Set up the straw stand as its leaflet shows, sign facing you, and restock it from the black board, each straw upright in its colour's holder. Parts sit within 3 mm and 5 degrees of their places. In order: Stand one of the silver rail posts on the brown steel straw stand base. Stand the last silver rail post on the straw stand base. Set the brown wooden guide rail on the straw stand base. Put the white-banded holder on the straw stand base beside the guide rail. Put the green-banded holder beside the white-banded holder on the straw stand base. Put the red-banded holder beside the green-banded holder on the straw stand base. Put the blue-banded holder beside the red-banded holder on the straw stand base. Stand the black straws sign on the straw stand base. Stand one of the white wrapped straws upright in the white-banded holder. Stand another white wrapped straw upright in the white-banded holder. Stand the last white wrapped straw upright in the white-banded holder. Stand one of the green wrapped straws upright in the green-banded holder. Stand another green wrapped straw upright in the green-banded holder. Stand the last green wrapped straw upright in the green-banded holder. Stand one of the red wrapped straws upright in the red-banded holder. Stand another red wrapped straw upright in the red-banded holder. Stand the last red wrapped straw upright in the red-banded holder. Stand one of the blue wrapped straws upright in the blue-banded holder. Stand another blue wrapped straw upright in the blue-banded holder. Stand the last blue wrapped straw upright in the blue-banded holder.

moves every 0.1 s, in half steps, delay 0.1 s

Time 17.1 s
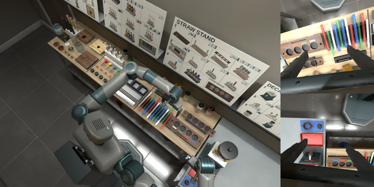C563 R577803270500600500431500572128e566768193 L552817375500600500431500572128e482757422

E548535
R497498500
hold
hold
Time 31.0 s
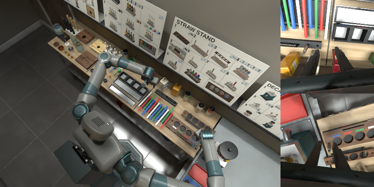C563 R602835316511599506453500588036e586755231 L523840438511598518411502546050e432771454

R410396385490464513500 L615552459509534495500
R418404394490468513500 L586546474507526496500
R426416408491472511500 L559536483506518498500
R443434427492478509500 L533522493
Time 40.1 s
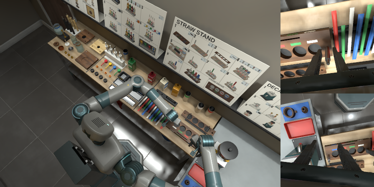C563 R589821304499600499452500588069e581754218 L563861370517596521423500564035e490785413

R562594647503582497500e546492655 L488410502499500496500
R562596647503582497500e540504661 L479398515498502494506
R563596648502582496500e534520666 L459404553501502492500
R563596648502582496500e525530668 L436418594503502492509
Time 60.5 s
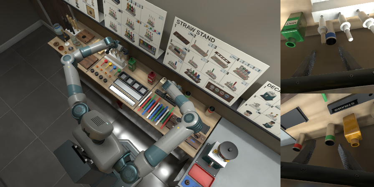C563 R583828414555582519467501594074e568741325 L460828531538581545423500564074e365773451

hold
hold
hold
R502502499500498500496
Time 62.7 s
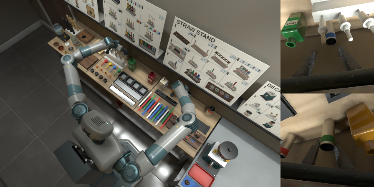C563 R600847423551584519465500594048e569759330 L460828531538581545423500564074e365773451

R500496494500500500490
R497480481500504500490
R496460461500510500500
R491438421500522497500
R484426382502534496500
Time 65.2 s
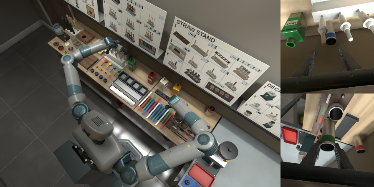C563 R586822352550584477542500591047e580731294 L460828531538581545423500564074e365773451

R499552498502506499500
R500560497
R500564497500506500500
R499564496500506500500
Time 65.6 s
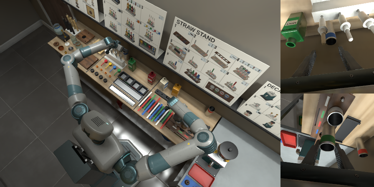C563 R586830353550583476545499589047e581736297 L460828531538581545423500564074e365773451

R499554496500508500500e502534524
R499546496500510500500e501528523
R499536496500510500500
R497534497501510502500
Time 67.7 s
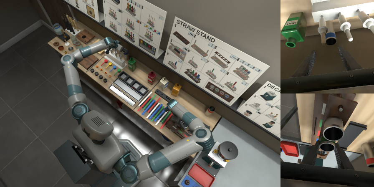C563 R586845352547583471554499584047e582746303 L460828531538581545423500564074e365773451

hold
R499484498
R497460500
R513440510500490500500
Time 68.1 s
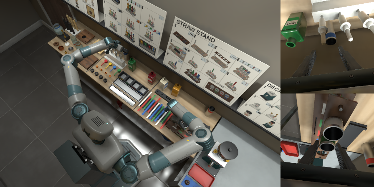C563 R586844352547583471554499584055e582746303 L460828531538581545423500564074e365773451

R543432526500472500511
R583440545499448498500
R620450563497428497514e511484454
R644464577499416496500e516494445
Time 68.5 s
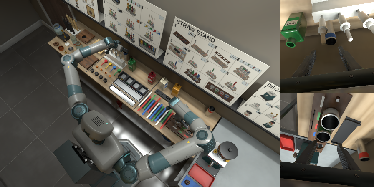C563 R591835356550583477543499590066e582740299 L460828531538581545423500564074e365773451

R655470583500408494500e520506441
R648474581500412494500
R630478573502418493500e527538440
R605482558502434493500e527548451
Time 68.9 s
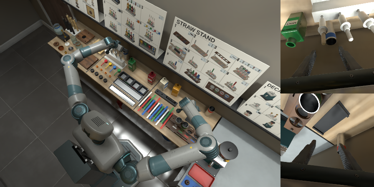C563 R613830368556583501499500600074e584740290 L460828531538581545423500564074e365773451

R579488543502450496500
R552490527502466496500
hold
R512496505
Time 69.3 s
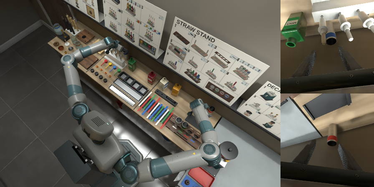C563 R627828377555581518469500595074e588745283 L460828531538581545423500564074e365773451

hold
hold
hold
R502502499
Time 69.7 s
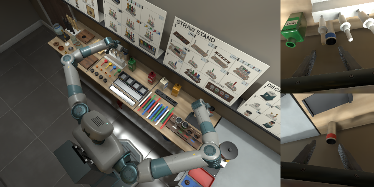C563 R629828377555581521465500594074e588746282 L460828531538581545423500564074e365773451

R512518511
R525536523501500502496
R541556539
R553568544500500503500
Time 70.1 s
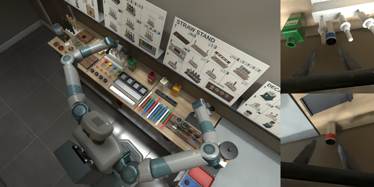C563 R631831380555581521465500594070e588748284 L460828531538581545423500564074e365773451

R558572543500500503500
R557568536498500504500
R545556525
R534542515500500503500
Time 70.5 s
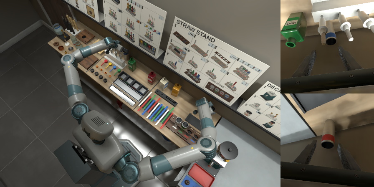C563 R640842387553582520465500594070e588756293 L460828531537581545423500564074e365773451

R521524506
R511512501
hold
hold
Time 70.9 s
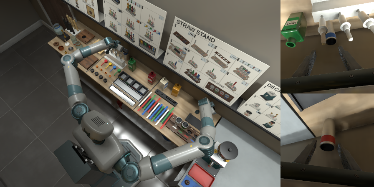C563 R643847388552583520466500594070e587761297 L460828531538581545423500564074e365773451

hold
R500498497500500500460
R500498497500500500460
R500498497500500500460
R500498497500500500490
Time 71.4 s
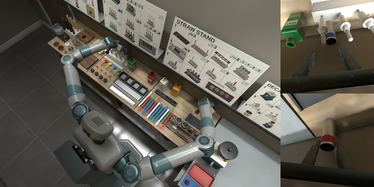C563 R644847388552583520465500594047e587761297 L460828531538581545423500564074e365773451

R499494496500500500490
R491480489499504498490
R479460476500510497500
R453440451499522496500
R428426425500534494500e498434467
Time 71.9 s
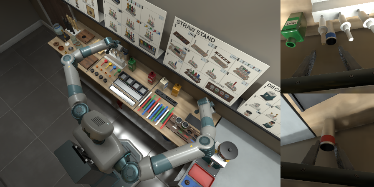C563 R642844387554583518468500595047e587760296 L460828531537581545423500564074e365773451

R406420402502546496500e496424461
R392418389500552497500e492422462
R387416380500558500500e489426465
R383418379500560500500e485428470
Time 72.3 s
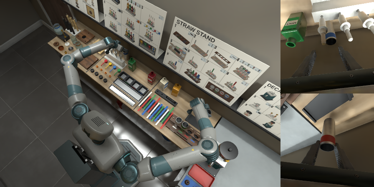C563 R628832373558581506490500600047e587749289 L460828531538581545423500564074e365773451

R381420378500562503500
R378428378500562503500
R384444386498558504500
R395464398498550504500
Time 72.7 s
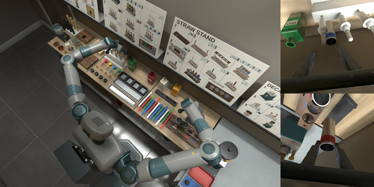C563 R609820355557582488522499598047e585738284 L460828531538581545423500564074e365773451

R422490427498538504500
R450510453498524504500
R475516477
hold
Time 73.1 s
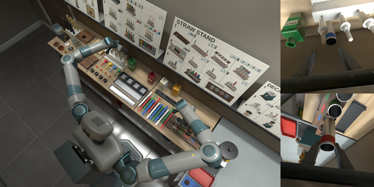C563 R598818344552582477541500591047e584735281 L460828531538581545423500564074e365773451

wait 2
R499498496
hold
R500500497
R502512496502502499500
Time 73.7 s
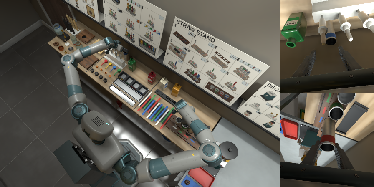C563 R597820343551583476542500591047e584735282 L460828531538581545423500564074e365773451

R502524496e504510507
R502536496503504500500e503514510
R500542497e505520515
R499550498503504500500
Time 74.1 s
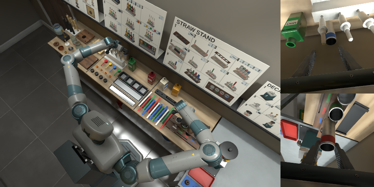C563 R597823343551583476543500590047e585736282 L460828531538581545423500564074e365773451

R499560496502506499500
R499566496500506500500
R499566496500506500500
R499556498500508500500
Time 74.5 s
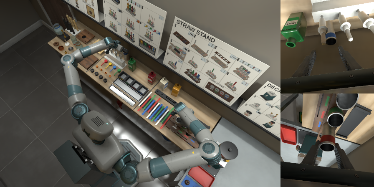C563 R597832343550583475545499589047e586741285 L460828531538581545423500564074e365773451

R499544498500508500500
R499538496500510500500
R499534496500510500500
R499534496500510500500
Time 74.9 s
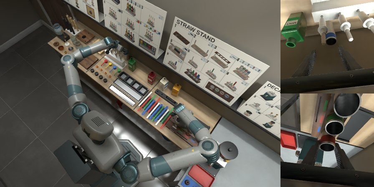C563 R597840343549583473549499587047e587746288 L460828531538581545423500564074e365773451

R500530497502510499500
R500522497
hold
hold
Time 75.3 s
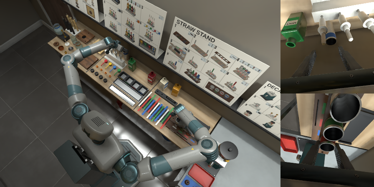C563 R597845343548583470554499584047e587750290 L460828531538581545423500564074e365773451

R500504497501500502500
R500504497
hold
R500498497500500500500
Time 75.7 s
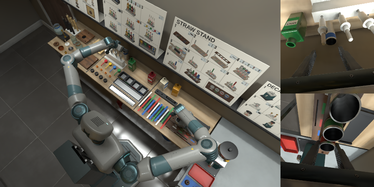C563 R597845343548583470554499584047e587750291 L460828531538581545423500564074e365773451

hold
hold
hold
hold
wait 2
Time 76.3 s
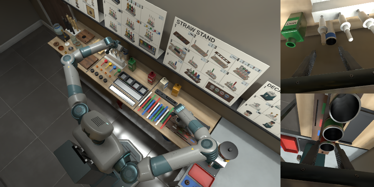C563 R597845343548583470554499584047e587750291 L460828531538581545423500564074e365773451

hold
R500498497500500500510
R500498497500500500508
hold
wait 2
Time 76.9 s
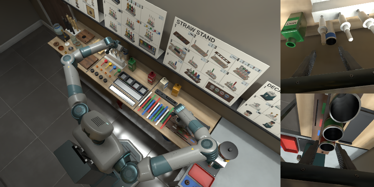C563 R597845343548583470554500584055e587750291 L460828531538581545423500564074e365773451

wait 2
R497482500
R494454500
R489430481501486507500
R484420451500464518500
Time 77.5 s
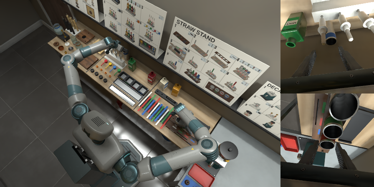C563 R597841343548583470554500584055e587749290 L460828531537581545423500564074e365773451

R480422415498440531500
R475430387497422539500
R469436371495412544500e495490270
R464440368495408546500e482510263
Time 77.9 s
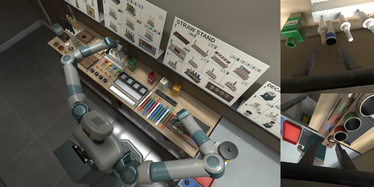C563 R594829331541589483525507597055e588742269 L460828531538581545423500564074e365773451

R462442367495406546500e467532268
R461444365495406546500e455548284
R462446366495406546500
R462448369495410544500
